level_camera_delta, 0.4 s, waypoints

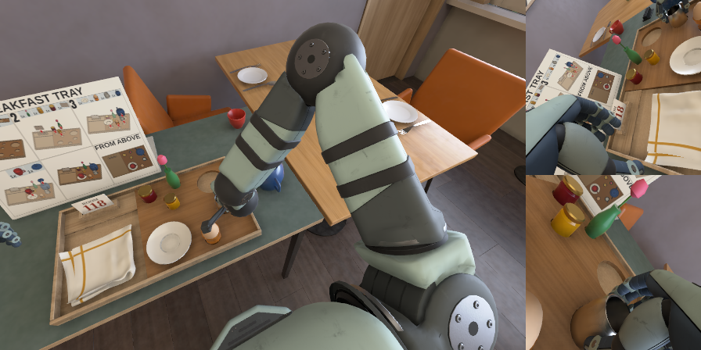R -113 554 323, -5 99 9, -52 -11 85, 42, tips 12 11 104, 18 66 105, 4 66 105, -10 60 102. L -465 403 120, 1 100 1, -23 1 -97, 44, tips 13 -11 104, 18 -67 106, 4 -68 106, -10 -68 102. Base. Head -26 53. Camera 603, 0 80 60, 100 0 0

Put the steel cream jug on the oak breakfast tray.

R500501499500500500511t500493500i500507500m500507500r500506500 L500500500500500500499t501500500i500500500m500499500r500499500 B500500500
